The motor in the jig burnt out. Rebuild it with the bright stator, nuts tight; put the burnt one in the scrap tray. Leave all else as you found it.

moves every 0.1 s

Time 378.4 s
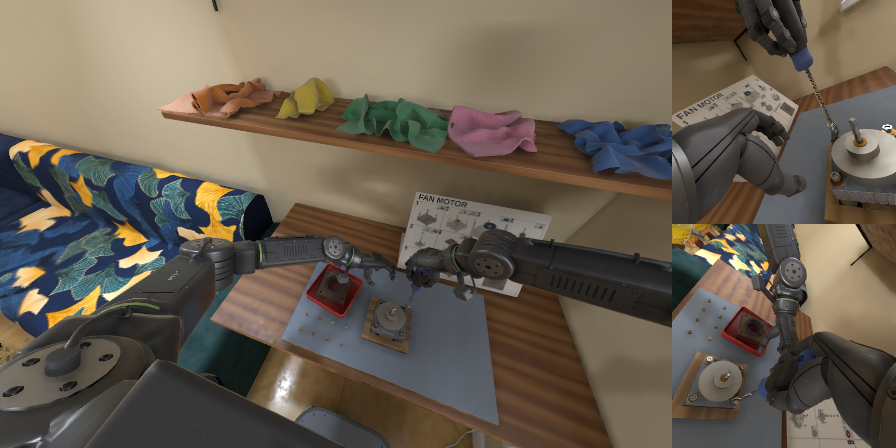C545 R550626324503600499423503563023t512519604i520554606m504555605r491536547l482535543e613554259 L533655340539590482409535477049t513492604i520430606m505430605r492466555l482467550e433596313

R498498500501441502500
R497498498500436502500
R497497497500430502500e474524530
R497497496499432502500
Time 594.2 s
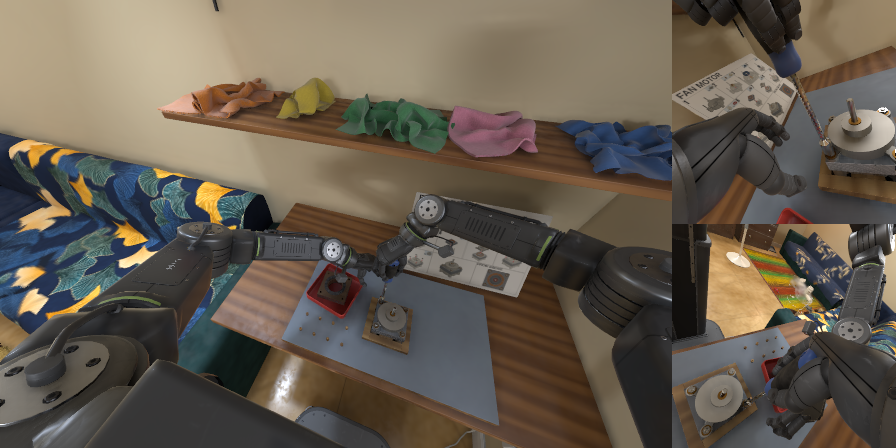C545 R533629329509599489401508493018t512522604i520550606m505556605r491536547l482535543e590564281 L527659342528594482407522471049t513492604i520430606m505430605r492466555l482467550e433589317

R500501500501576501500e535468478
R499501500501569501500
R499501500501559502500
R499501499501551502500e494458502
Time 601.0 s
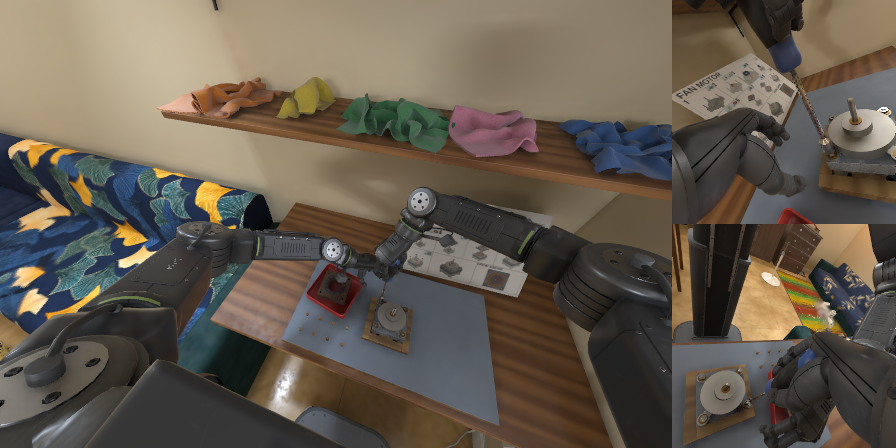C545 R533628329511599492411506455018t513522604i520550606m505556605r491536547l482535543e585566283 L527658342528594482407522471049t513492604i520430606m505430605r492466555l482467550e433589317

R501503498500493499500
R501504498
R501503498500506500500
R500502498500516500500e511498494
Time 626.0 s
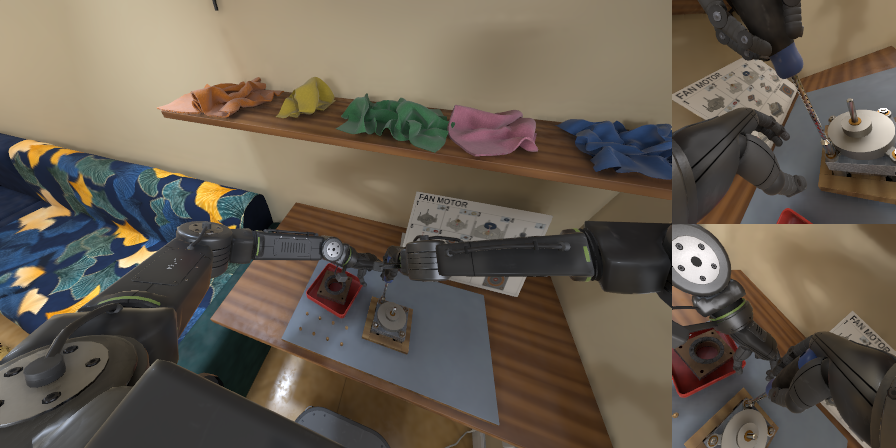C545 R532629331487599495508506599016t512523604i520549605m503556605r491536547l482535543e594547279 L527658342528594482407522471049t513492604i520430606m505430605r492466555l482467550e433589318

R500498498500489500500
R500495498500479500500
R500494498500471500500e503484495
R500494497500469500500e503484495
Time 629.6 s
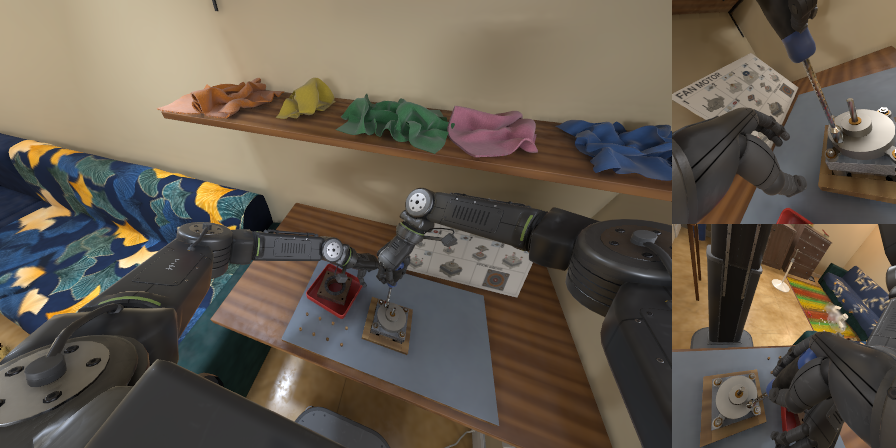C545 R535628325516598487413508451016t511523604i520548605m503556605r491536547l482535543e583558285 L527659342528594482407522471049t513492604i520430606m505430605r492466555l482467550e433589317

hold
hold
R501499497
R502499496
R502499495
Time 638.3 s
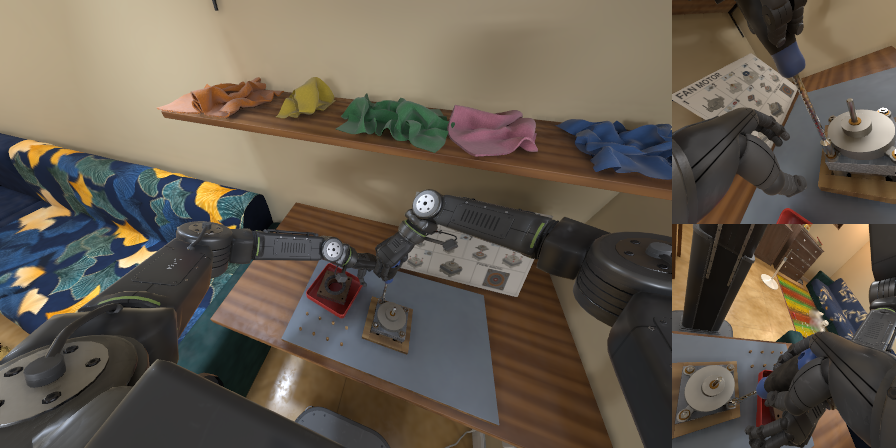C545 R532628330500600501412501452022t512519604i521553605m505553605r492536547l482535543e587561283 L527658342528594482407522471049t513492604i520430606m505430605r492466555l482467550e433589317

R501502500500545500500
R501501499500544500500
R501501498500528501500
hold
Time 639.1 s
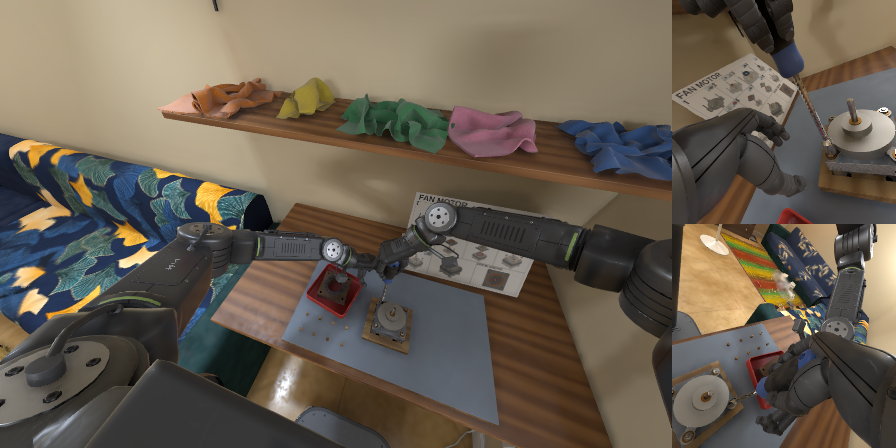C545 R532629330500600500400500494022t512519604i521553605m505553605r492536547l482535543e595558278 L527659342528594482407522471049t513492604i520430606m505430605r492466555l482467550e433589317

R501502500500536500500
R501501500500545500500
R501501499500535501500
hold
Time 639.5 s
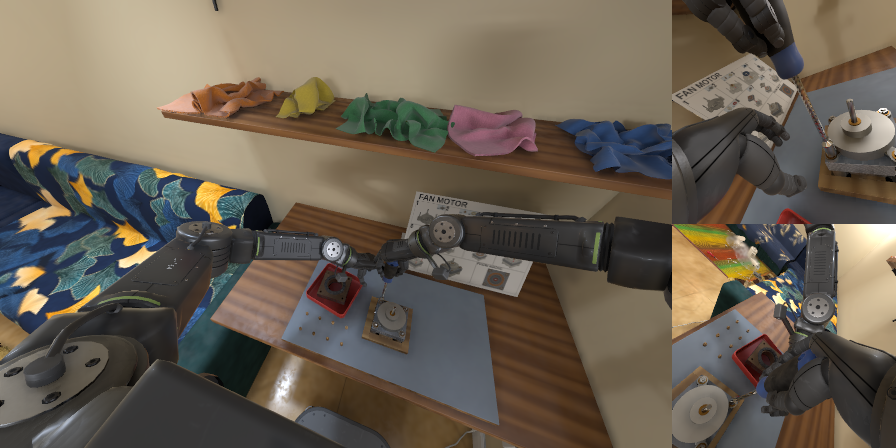C545 R532628331501600500406501533021t512519604i521553605m505553605r492536547l482535543e597549277 L527658342528594482407522471049t513492604i520430606m505430605r492466555l482467550e433589318

hold
hold
hold
hold
R500501498e504511498
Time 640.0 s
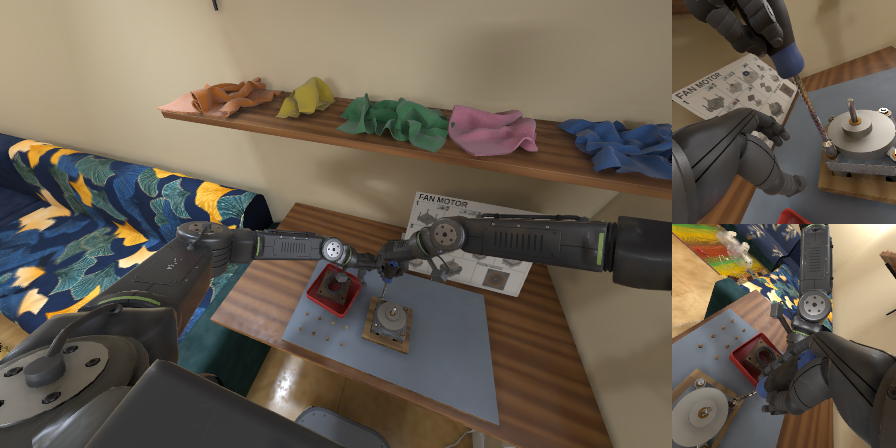C545 R532628331500600500407500536021t512519604i521553605m505553605r492536547l482535543e597548276 L527658342528594482407522471049t513492604i520430606m505430605r492466555l482467550e433589317

Re508522495
Re512534491 Le500502500
Re513542488
Re511547487
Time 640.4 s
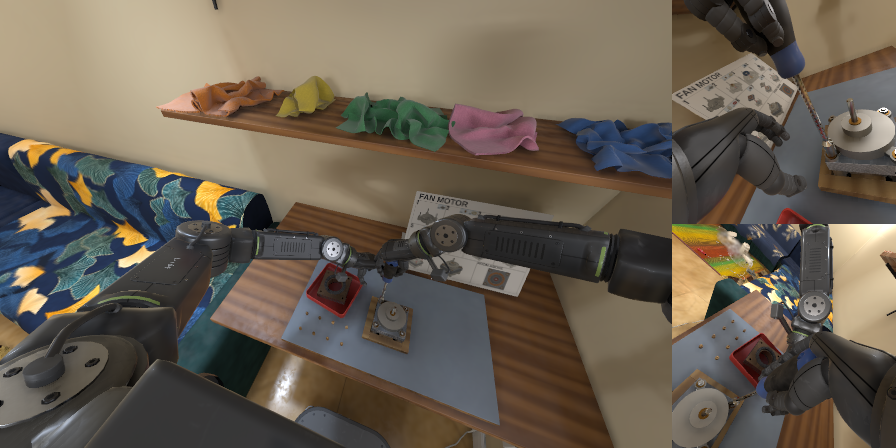C545 R532628330500600500407500536021t512519604i521553605m505553605r492536547l482535543e601555274 L527658342528594482407522470049t513492604i520430606m505430605r492466555l482467550e432589318

Re507549487
Re503550487
R502502499501512499500e504540486
R502502500500534499500
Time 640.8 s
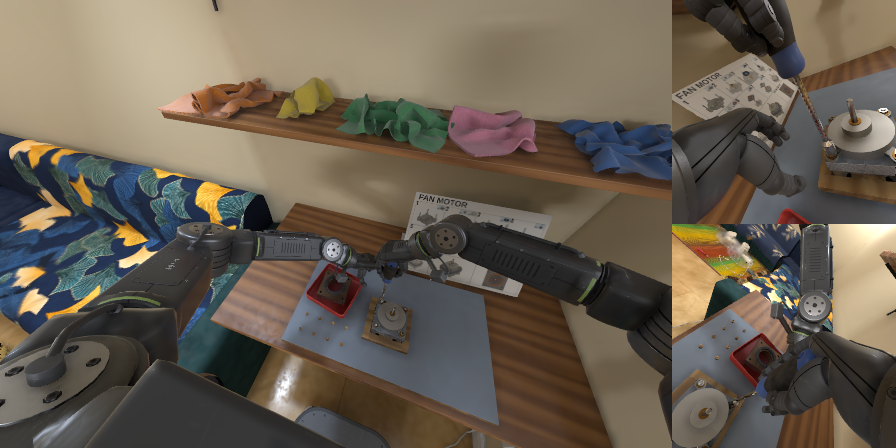C545 R532628330500600500407500538021t512519604i521553605m505553605r492536547l482535543e603571269 L527658342528594482407522471049t513492604i520430606m505430605r492466555l482467550e433589317

R502501500501545500500e507516487
R501500500501537501500
R500500500
hold
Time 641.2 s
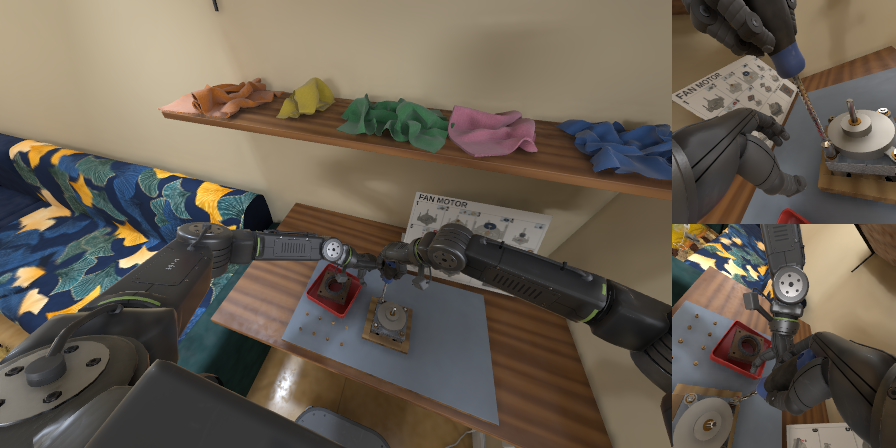C545 R532628331500600500429500571021t513519604i521553605m505553605r492536547l482535543e605574266 L527658342528594482407522471049t513492604i520430606m505430605r492466555l482467550e433589318

hold
hold
R500502498500524499500
R501501499500545499500
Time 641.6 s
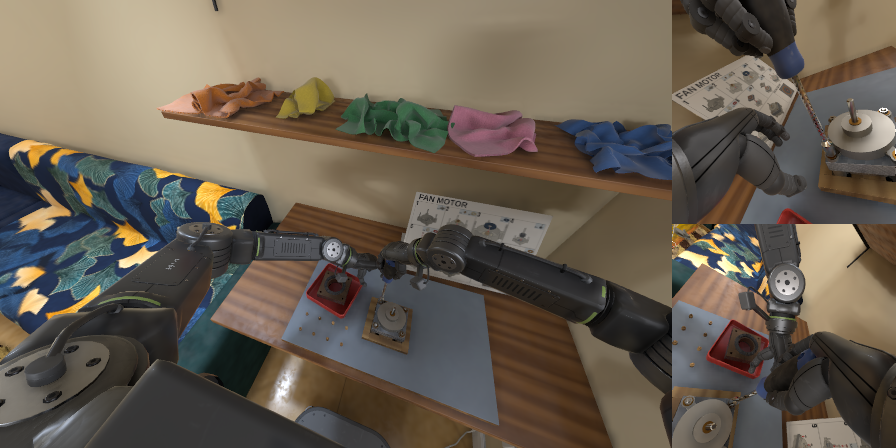C545 R532628331500600500434500575021t513519604i521553605m505553605r492536547l482535543e605575266 L527658342528594482407522471049t513492604i520430606m505430605r492466555l482467550e433589317

R501501500501544500500
R501500500502529501500i497487496
hold
hold
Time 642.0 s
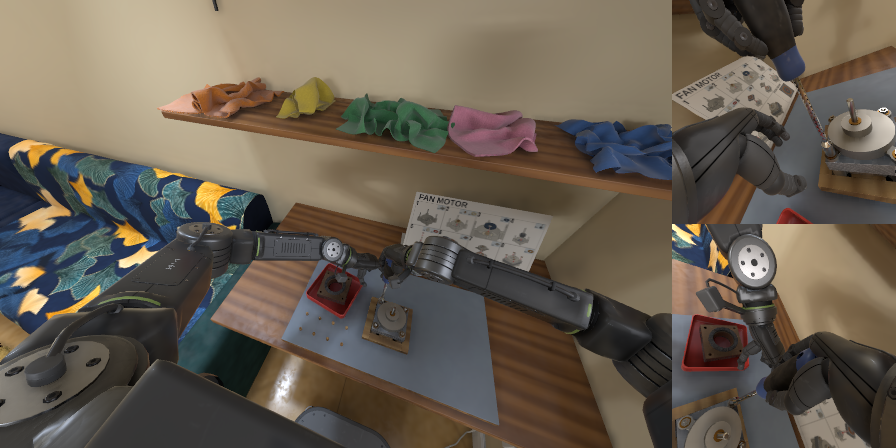C545 R533629331500600500467500594022t513519604i521554605m505553605r492536547l482535543e603579266 L527658342528594482407522471049t513492604i520430606m505430605r492466555l482467550e433589317

hold
hold
R499499499500493500500
R499499499500486500500
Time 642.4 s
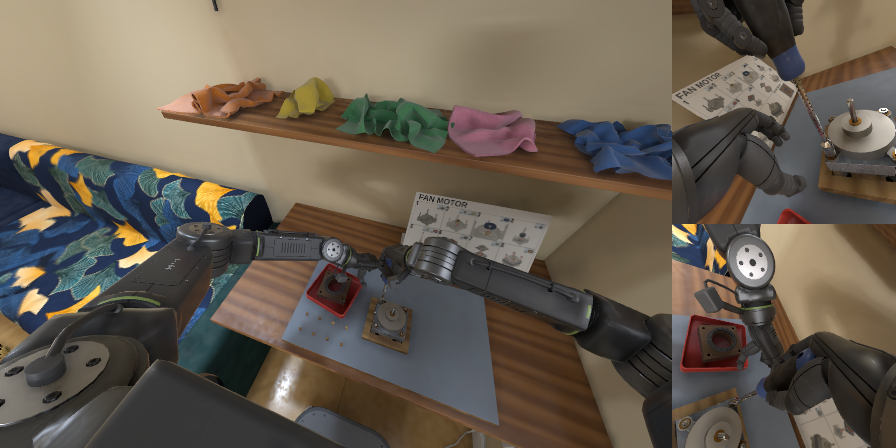C545 R533629331500600501466499594022t513519604i521554605m505553605r492536547l482535543e603579266 L527658342528594482407522471049t513492604i520430606m505430605r492466555l482467550e433589317

R500498499500484500500
R500496499500486500500
R500494499500491500500
R500493499500495500500
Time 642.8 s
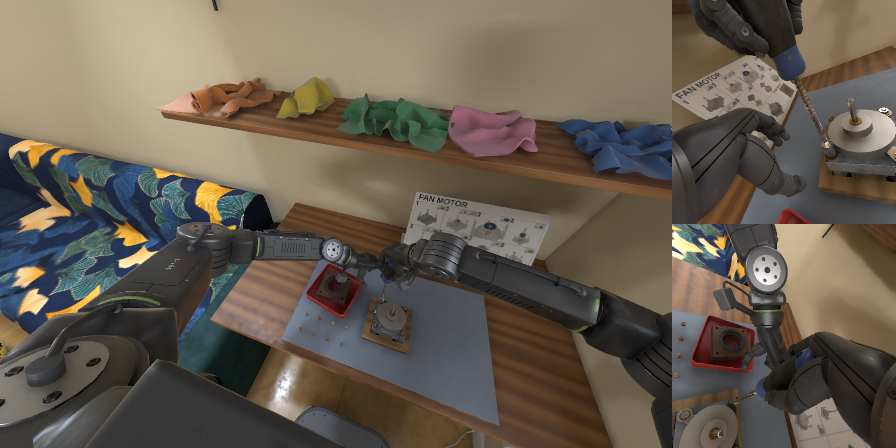C545 R532628331500600500452500588022t515519604i521554606m504553605r492536547l482535543e604577265 L527658342528594482407522471049t513492604i520430606m505430605r492466555l482467550e432589317

Rt500524493
hold
hold
hold
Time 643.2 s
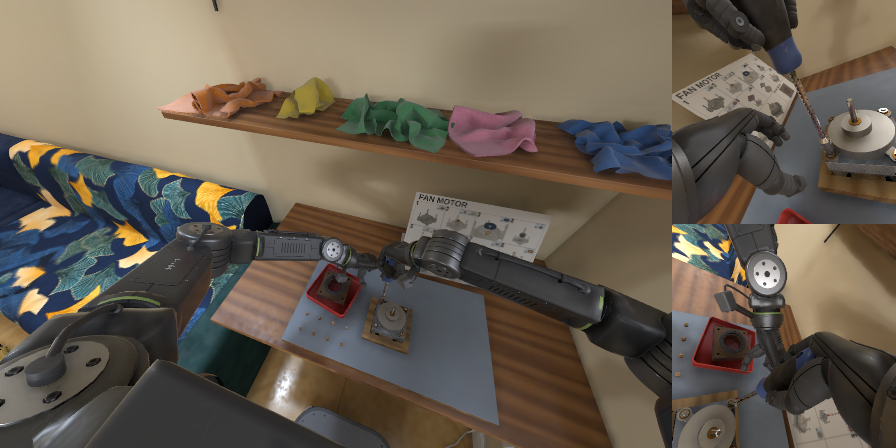C545 R533627331500600501450500587022t513519604i520554606m504553605r492536547l482535543e605577266 L527658342528594482407522471049t513492604i520430606m505430605r492466555l482467550e433589317

hold
hold
R499500498500503500500
R500501498500505500500
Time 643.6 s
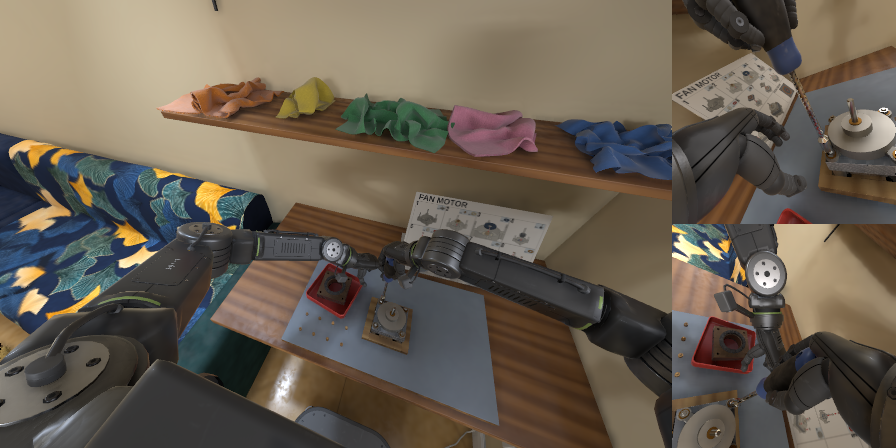C545 R533627331500600500451500587022t513519604i520554606m504553605r492536547l482535543e604577265 L527658342528594482407522471049t513492604i520430606m505430605r492466555l482467550e433589317

R500503498500505500500
R500505499
hold
hold
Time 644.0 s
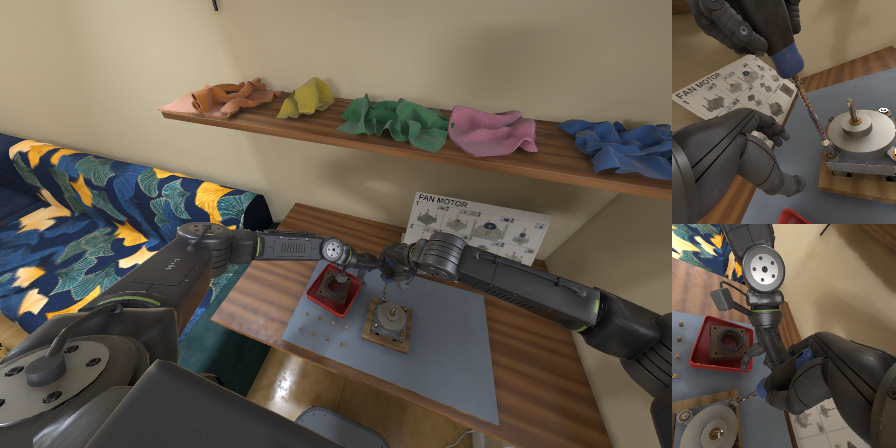C545 R533628331500600500455500589022t513519604i520554605m504553605r492536547l482535543e604578265 L527658342528594482407522471049t513492604i520430606m505430605r492466555l482467550e433589317

hold
R500501499500512500500t501523493m501490496
R501501499500521500500
R500501499500521500500
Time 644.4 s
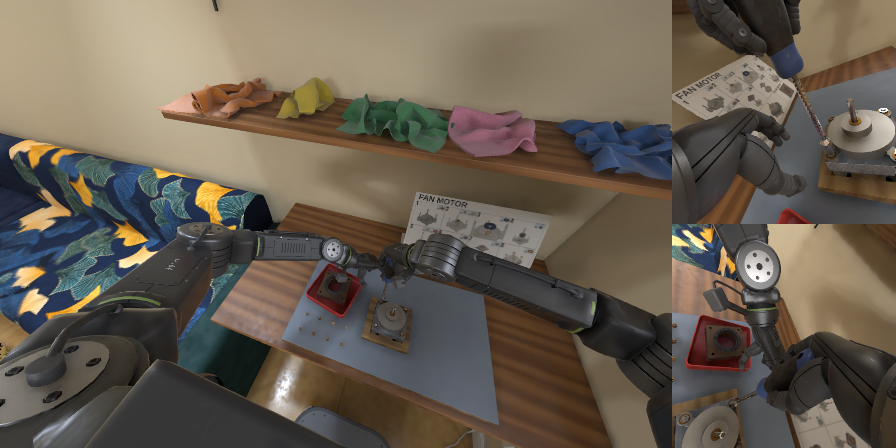C545 R533628331500600500463500593022t511519604i521553605m506553606r492536547l482535543e603579266 L527658342528594482407522471049t513492604i520430606m505430605r492466555l482467550e433589317

R500501499
hold
hold
R500501498500501500500
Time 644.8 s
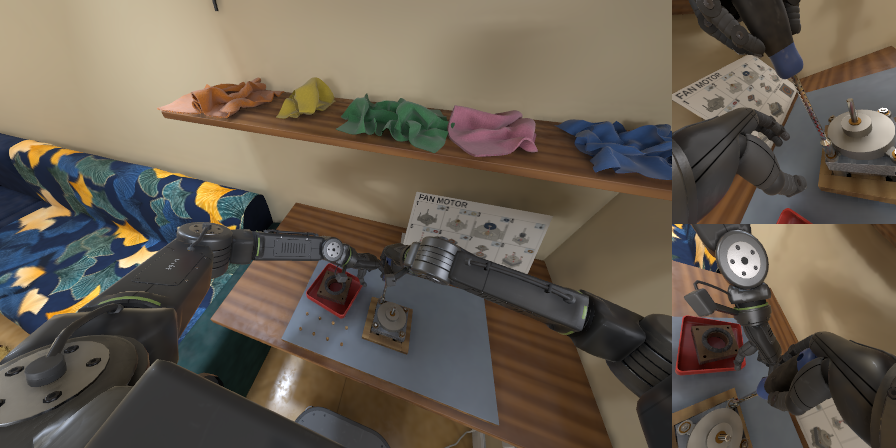C545 R533628331500600500474500597022t510519604i521553605m506553606r492536547l482535543e602581266 L527658342528594482407522471049t513492604i520430606m505430605r492466555l482467550e433589317

Rt505523493
hold
R500501499
R500499499
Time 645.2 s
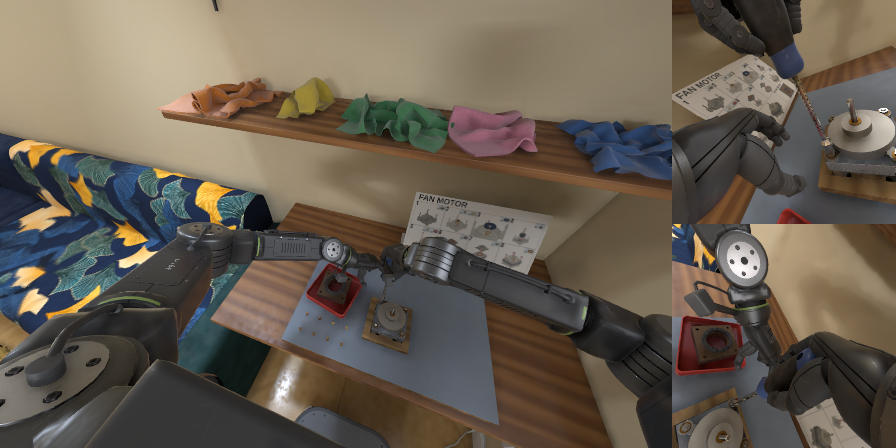C545 R533628331500600500474500597022t511519604i521553605m506553606r492536547l482535543e602581266 L527658342528594482407522471049t513492604i520430606m505430605r492466555l482467550e433589317

R500496499
R500493499
R500490499
R500490498
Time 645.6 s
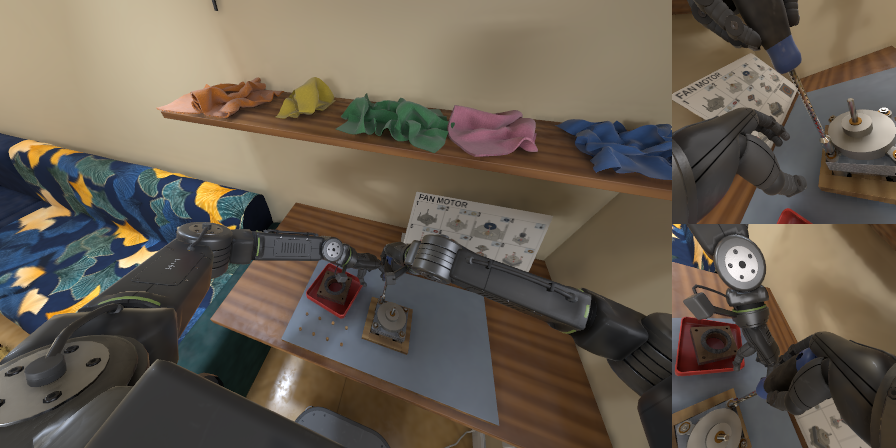C545 R533626331500600500474500597022t512519604i521553605m506553606r492536547l482535543e602580266 L527658342528594482407522471049t513492604i520430606m505430605r492466555l482467550e433589317

hold
Rt505524492
hold
hold
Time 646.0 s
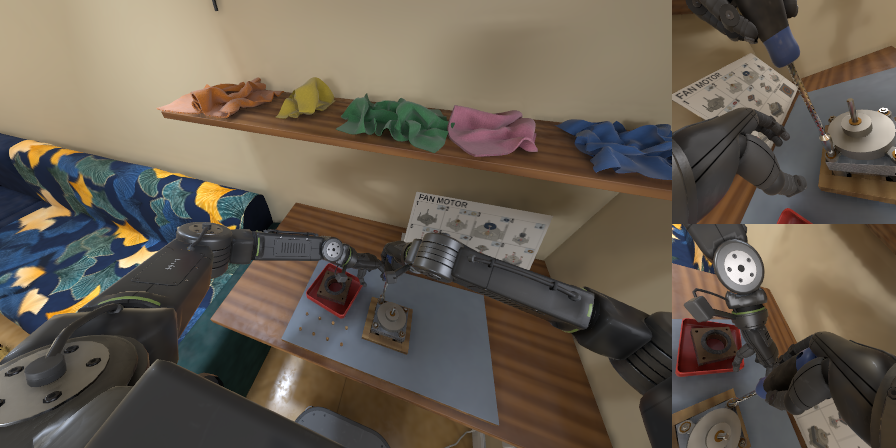C545 R533625331500600500474500597022t513519604i521554606m506553606r492536547l482535543e602579266 L527658342528594482407522471049t513492604i520430606m505430605r492466555l482467550e433589317

R500501500500490500500e503494500
R499503500500478500500
R499504499500459500500
R499503497499443500500
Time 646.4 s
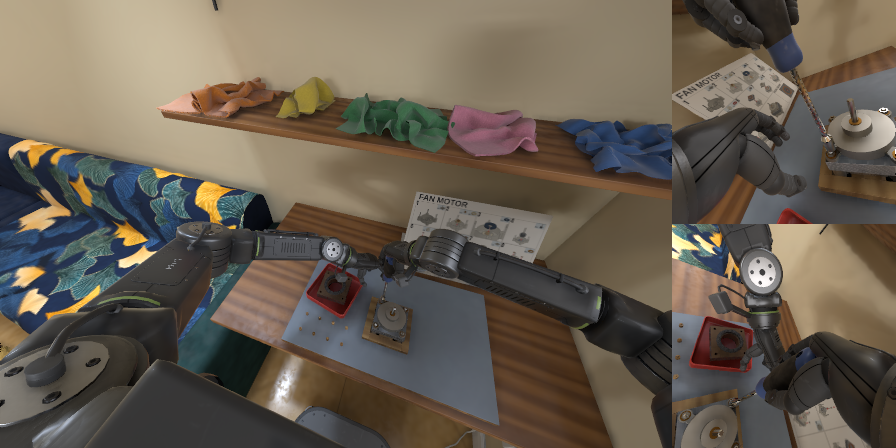C545 R532627331501600499448501586022t514519604i521554606m506553606r492536547l482535543e604577266 L527658342528594482407522470049t513492604i520430606m505430605r492466555l482467550e433589317

R499501498500433501500t502523493i497486495
R499499499500430502500
R498498499501438503500
R497498498501450503500
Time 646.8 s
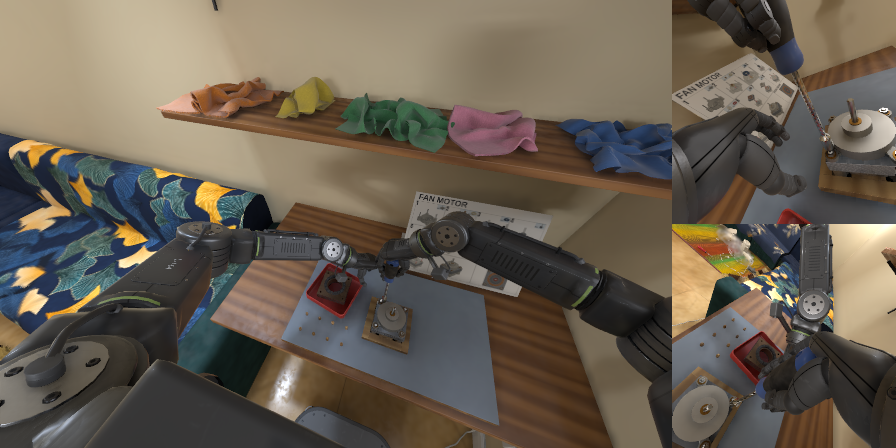C545 R533627331501600500404501529022t514519604i520554606m506553606r492536547l482535543e602574269 L527658342528594482407522470049t513492604i520430606m505430605r492466555l482467550e432589317

R497498498501468503500
hold
R499498498
hold
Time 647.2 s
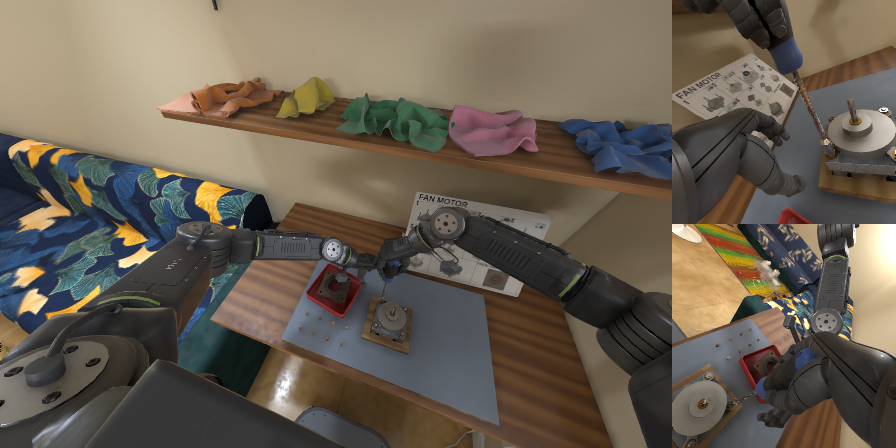C545 R532627330499600500400499509022t514519604i520554606m506553606r492536547l482535543e599575271 L527658342528594482407522471049t513492604i520430606m505430605r492466555l482467550e433589317

hold
Rt501523493
R500500499
R500501498500500499500
R500503498
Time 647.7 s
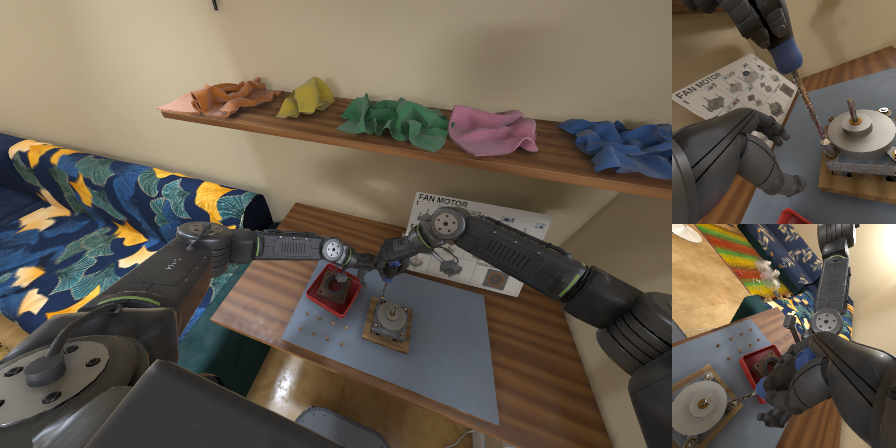C545 R532627330499600500400499509022t514519604i520554606m506553606r492536547l482535543e599576271 L527658342528594482407522471049t513492604i520430606m505430605r492466555l482467550e432589317

R500504498
R500504499
hold
hold
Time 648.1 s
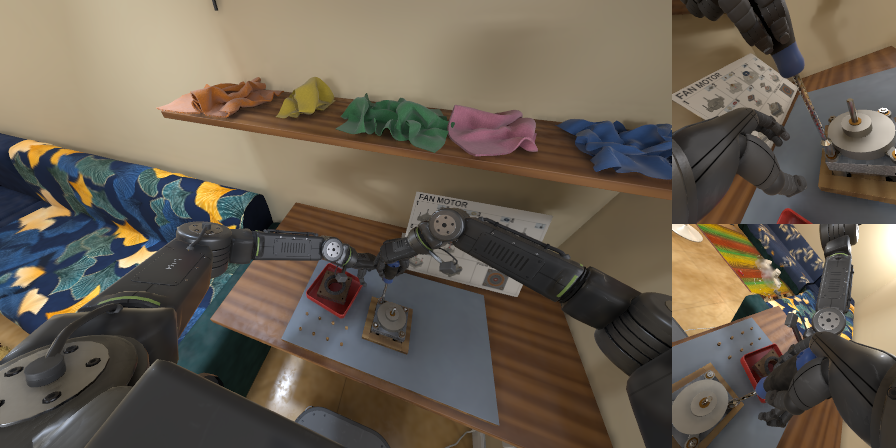C545 R532628330500600500400500509022t513519604i520554605m506553606r492536547l482535543e599576271 L527658342528594482407522471049t513492604i520430606m505430605r492466555l482467550e433589317

hold
R500502499500511500500
R500502499500521501500e510495492
R500501499500521501500
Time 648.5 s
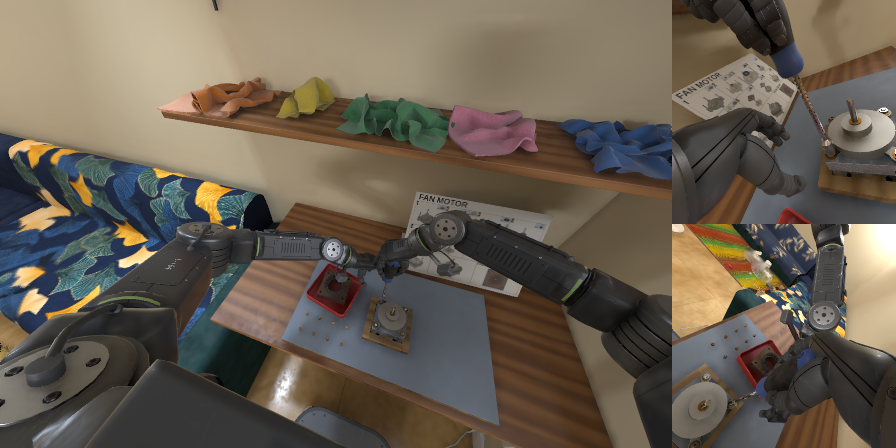C545 R532628331500600500402500522022t513519604i520553605m506553606r492536547l482535543e600576270 L527658342528594482407522471049t513492604i520430606m505430605r492466555l482467550e433589317

hold
hold
R500501499500502500500
hold
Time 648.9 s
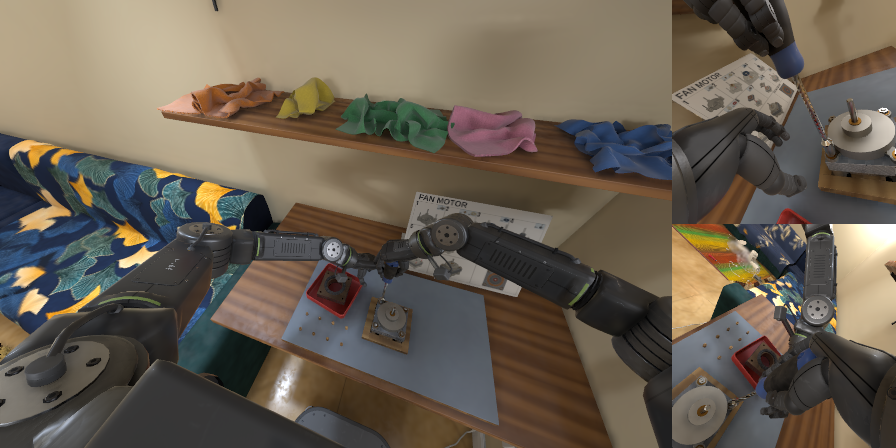C545 R532628331499600500404499529022t513519604i520553605m506553606r492536547l482535543e602574269 L527659342528594482407522471049t513492604i520430606m505430605r492466555l482467550e433589317

hold
hold
R501502498500512499500
R501502499500522499500
R500501499500521500500
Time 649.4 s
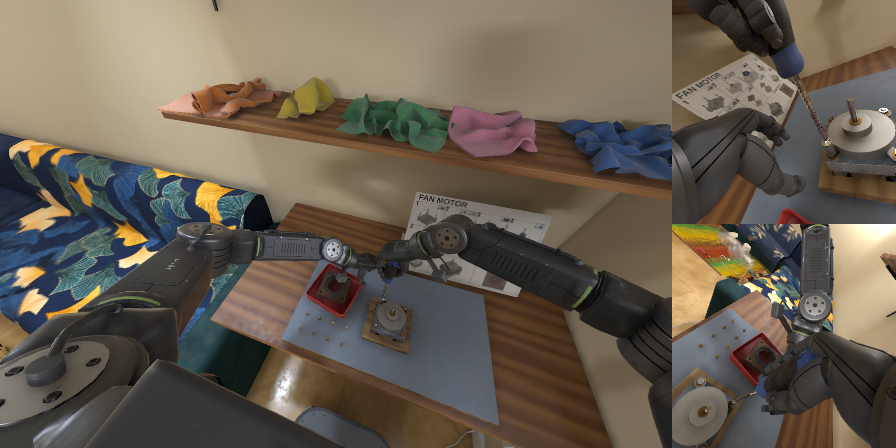C545 R532628331500600501408500538022t512519604i520553605m506553606r492536547l482535543e603574268 L527658342528594482407522471049t513492604i520430606m505430605r492466555l482467550e433589317

hold
hold
hold
hold
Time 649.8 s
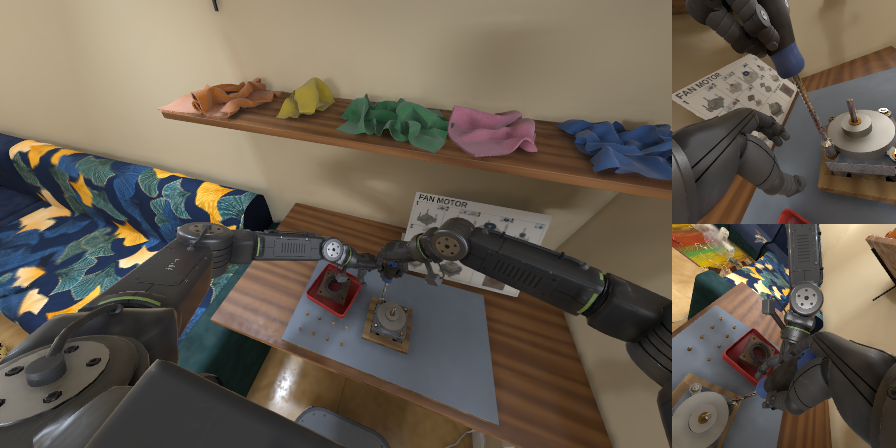C545 R532628331500600501412499548022t512519604i520553605m506553606r492536547l482535543e604573268 L527658342528594482407522471049t513492604i520430606m505430605r492466555l482467550e433589317

hold
R501502499500512500500
R501502499500522500500
R501501499500521500500
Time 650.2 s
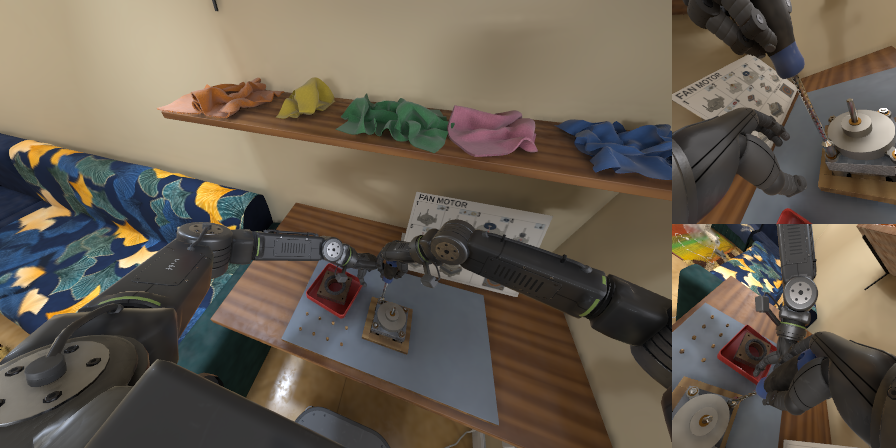C545 R532628331500600500420500560022t512519604i520553605m506553606r492536547l482535543e605573267 L527658342528594482407522471049t513492604i520430606m505430605r492466555l482467550e433589317

Ri497488496m499489495
hold
R500501499500502500500
hold
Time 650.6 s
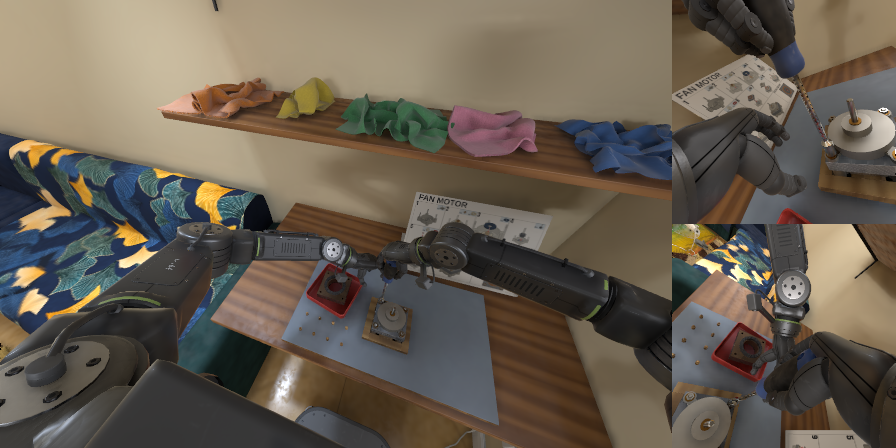C545 R532628331500600501424499565022t512519604i519554605m506553606r492536547l482535543e605573267 L527658342528594482407522471049t513492604i520430606m505430605r492466555l482467550e433589317

hold
hold
R500502498500512499500
R500501499500521500500
R500501499501521500500
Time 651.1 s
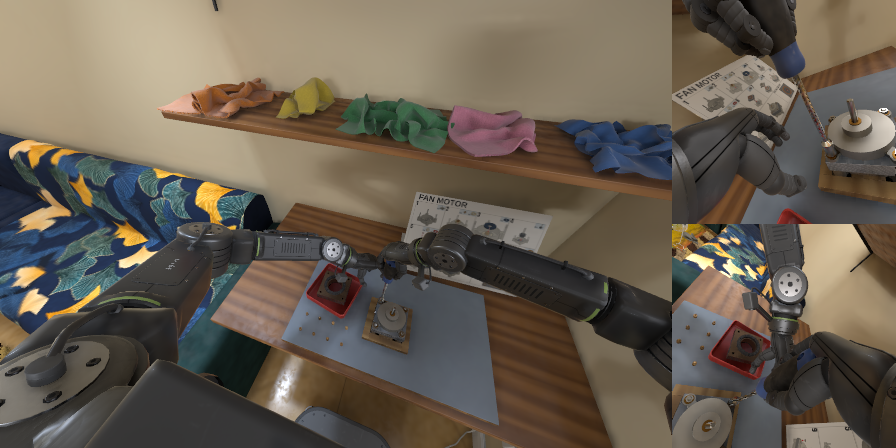C545 R532628331500600500431500572022t512519604i519554605m506553605r492536547l482535543e605573266 L527658342528594482407522471049t513492604i520430606m505430605r492466555l482467550e433589317

hold
hold
R500501499500502500500
hold
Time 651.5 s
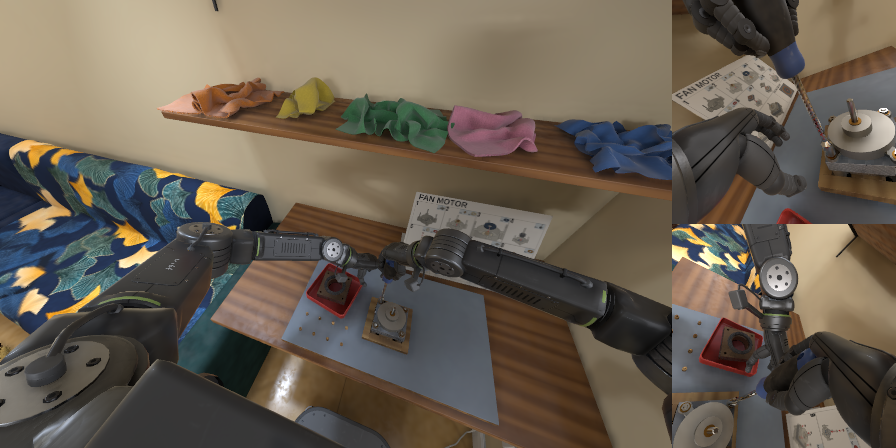C545 R532628331500600501440499580022t512519604i519554605m506553605r492536547l482535543e605574266 L527658342528594482407522471049t513492604i520430606m505430605r492466555l482467550e433589317

hold
R500501499500512500500
R501501499500522500500
R501501499500521500500
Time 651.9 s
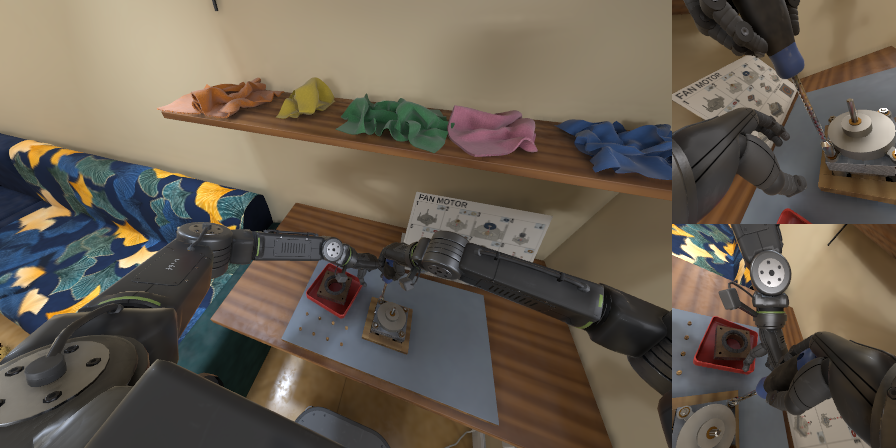C545 R533628331500600501451499587022t512519604i519554605m506553605r492536547l482535543e605575266 L527658342528594482407522471049t513492604i520430606m505430605r492466555l482467550e433589317

R500501499500514500500
R500501499
hold
hold
hold
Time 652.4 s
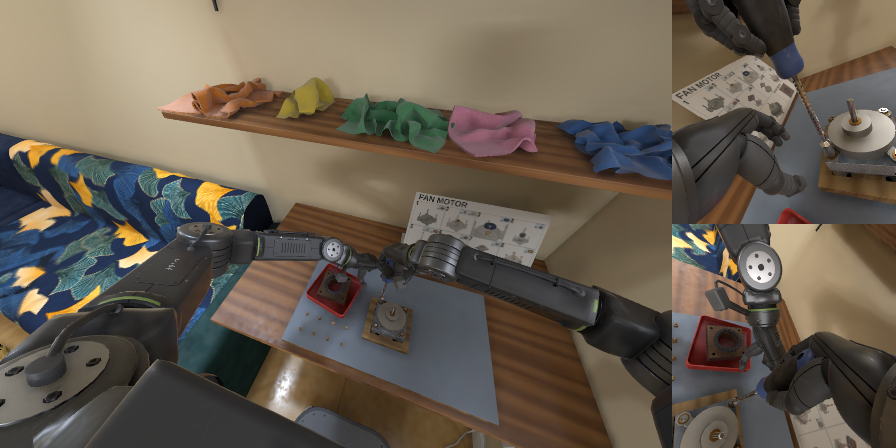C545 R533628331500600501458499591022t512519604i519554605m506553605r492536547l482535543e604577266 L527658342528594482407522471049t513492604i520430606m505430605r492466555l482467550e433589317

R500501498500509500500
R501501498500518500500e495505503
R500501498501517500500
R500500499501511500500
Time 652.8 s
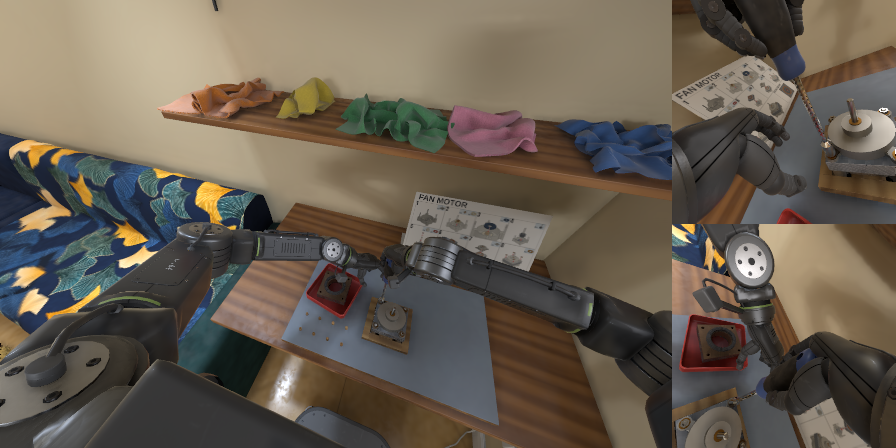C545 R533629331500600501471499596022t512519604i519554606m506553605r492536547l482535543e603578266 L527659342528594482407522471049t513492604i520430606m505430605r492466555l482467550e433589317

hold
hold
hold
hold
R500499499500510500500
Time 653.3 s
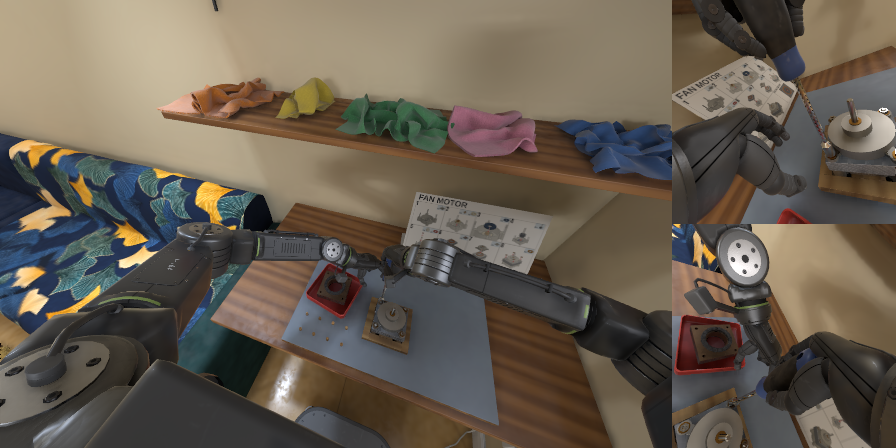C545 R533629331500600501474499597022t512519604i519554606m506553605r492536547l482535543e603579267 L527659342528594482407522471049t513492604i520430606m505430605r492466555l482467550e433589317

R500499499500518500500
R500499499500517500500
hold
hold
